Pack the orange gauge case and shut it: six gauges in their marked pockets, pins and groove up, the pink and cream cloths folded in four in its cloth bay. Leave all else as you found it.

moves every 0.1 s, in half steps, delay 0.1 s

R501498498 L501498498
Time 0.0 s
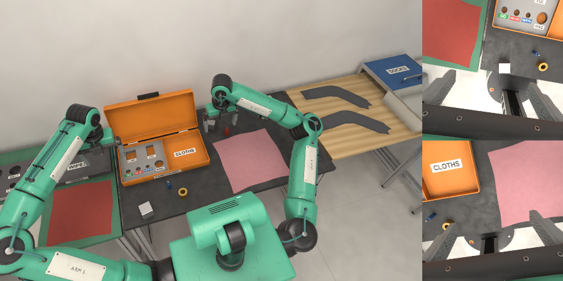C553 R504718435500600500595500531110e587703421 L404701383501600501595499531110e381658293

B500495497
B501483489
B503467480
B503455473
B503448468
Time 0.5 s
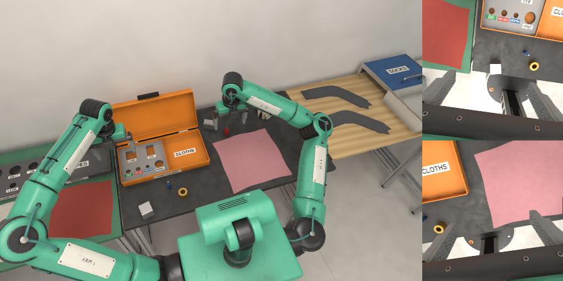C553 R524718440500600500597500526110e607703421 L420702394501600501597499526110e394657305

B503449468
B503456473
B502469481
B501485491
hold
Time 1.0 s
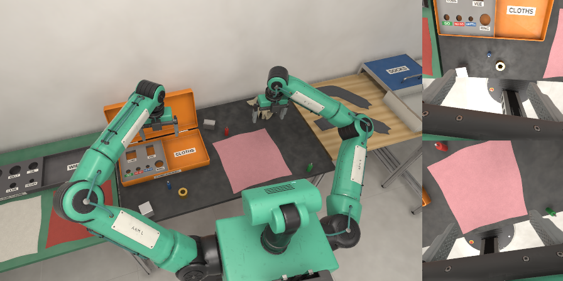C553 R557718446499600500598501518110e635703420 L450701409500600500598500517110e414658322

hold
hold
hold
hold
hold
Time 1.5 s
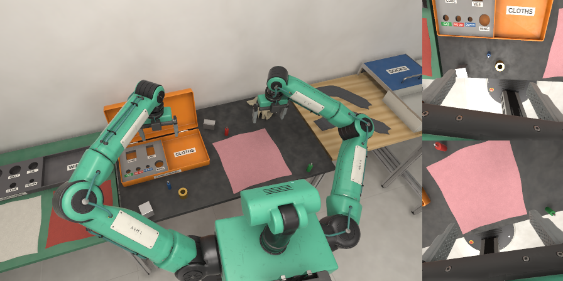C553 R556718446500600500598500518110e635703420 L449701409501600500598499517110e414658322

hold
hold
L500498497
L496496495500498500500
L487496490503496500500
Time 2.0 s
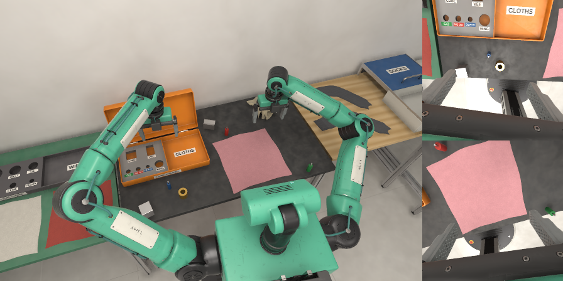C553 R555718446500600500598500518110e635703420 L448701408501600500598499518110e414658322

L478494486504494498500
L470494480504490498500e489506474
L465494477504488498500e488508469
L459494472505486496500e481514461
L453498470506486495500e477518458
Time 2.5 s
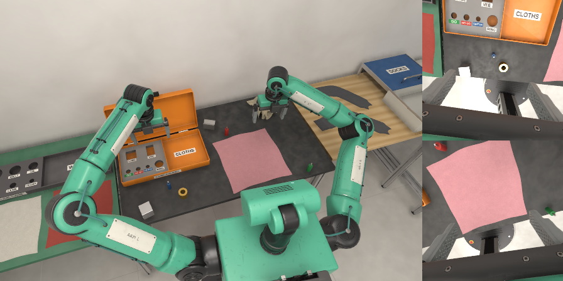C553 R555718446500600500598500518110e635703420 L438700402504600505596495529110e409661313

L446500465506484495500e474524451
L446504462508482493500e473530450
L445508459507482490500e471536446
L447512458507482490500e469544445
L449518457507482488500e468552446
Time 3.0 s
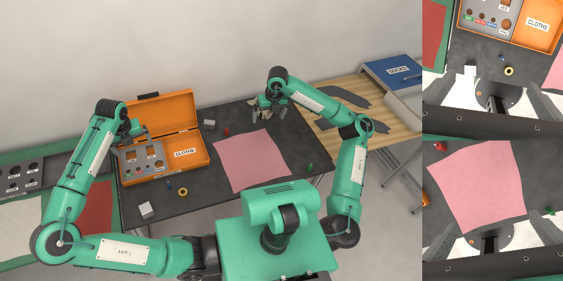C553 R555718445500600500598500518110e635703420 L424702393510599513590486542110e401671297

L454526458507482488500e468558449
L459532462506484485500e467564453
L466540465505486484500e468570459
L475546469505488484500e468578466
L485552476505490484500e468584476
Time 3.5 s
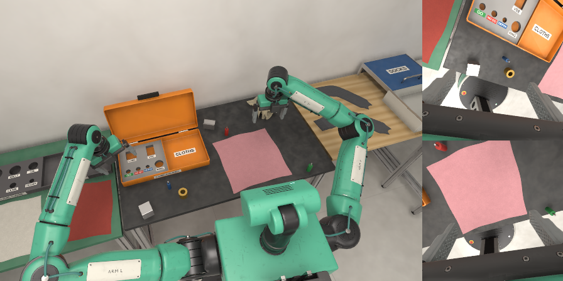C553 R555718445500600500598500518110e635703420 L412714383524595522578468554110e391691284

L495556484503492482500e470586487
L506558489500496483500e473584500
L518562493496498485500e474586511
L527564497492500487500e477582521
L536562502493504490500e479582534
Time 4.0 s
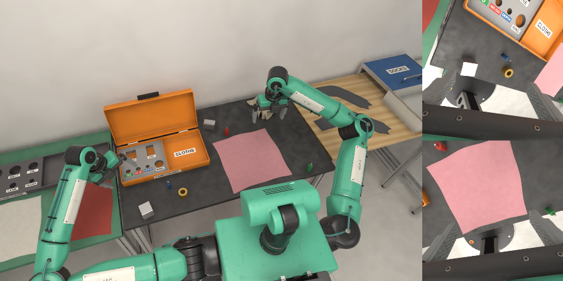C553 R555718446500600500598500518110e635703420 L415730382536591522571458556110e384715284

L545560506492506491500e480580547
L554556511489508494500e484576558
L559550514490510500500e486570569
Re500500500 L564544515490512503500e491560576
L568534516492514504500e494546578
